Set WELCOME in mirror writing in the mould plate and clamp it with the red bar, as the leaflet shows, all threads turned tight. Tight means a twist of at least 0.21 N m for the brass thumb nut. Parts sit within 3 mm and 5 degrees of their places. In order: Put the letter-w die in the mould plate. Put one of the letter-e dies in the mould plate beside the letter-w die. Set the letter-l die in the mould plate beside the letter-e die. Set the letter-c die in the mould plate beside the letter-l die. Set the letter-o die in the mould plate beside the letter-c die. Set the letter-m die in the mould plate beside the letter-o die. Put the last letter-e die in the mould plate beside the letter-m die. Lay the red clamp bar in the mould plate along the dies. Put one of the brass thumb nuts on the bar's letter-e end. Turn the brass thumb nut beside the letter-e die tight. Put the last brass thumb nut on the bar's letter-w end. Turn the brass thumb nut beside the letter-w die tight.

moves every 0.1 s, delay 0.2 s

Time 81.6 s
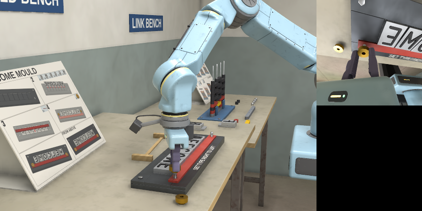C511 R512582487500600500491500600025e555486539

R500505500
hold
hold
R500502500500512500500
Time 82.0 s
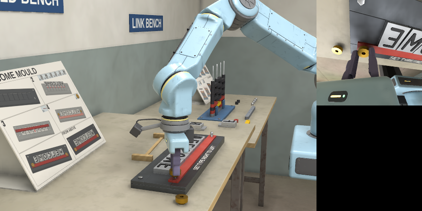C511 R512584487500600500491500600025e554487539

R502502500500525500500
R503502499500539500500
R504502498500549500500
R504502497500554500500
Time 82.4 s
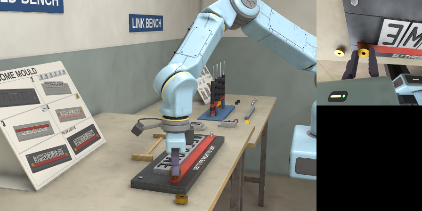C511 R512584487500600500509500600025e555486538

R504502496500556500500
R503502495500556500500
R502502494500557500500
R501502494500557500500e512498477
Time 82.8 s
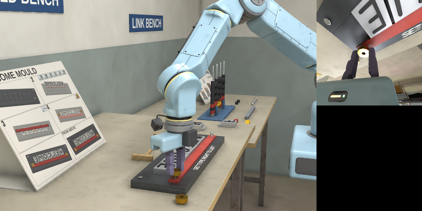C511 R514584486500600500575500566025e559483532

R500502494500557500500
R498502494500557500500
R497502494500557500500
R496502494500557500500
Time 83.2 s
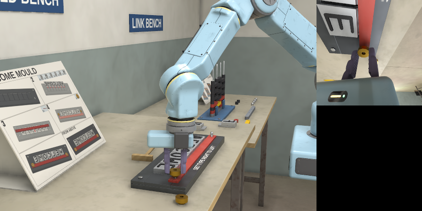C511 R515584483500600500599500486025e564482523

R495502495500557500500
R494502496500558500500
R494502497499557500500
R494502499499557500500
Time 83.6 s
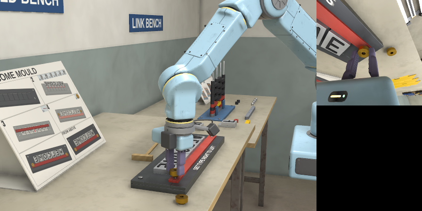C511 R513584481500600500555500416025e568483515

R494502500500557500500
R494502501499557499500
R495502502499558500500
R496502503500558500500e510510480
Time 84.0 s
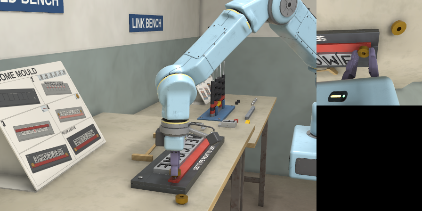C511 R511584481500600500464500407025e572486506

R497502504500558500500
R498503504500558500500
R499503505499558500500
R501503505499558500500
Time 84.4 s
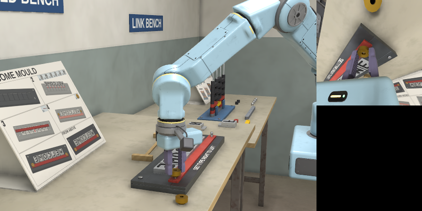C511 R509584483500600500410500457025e575489500

R502503504500558500500
R503503504500557500500
R504503503499559500500
R505503502500558500500
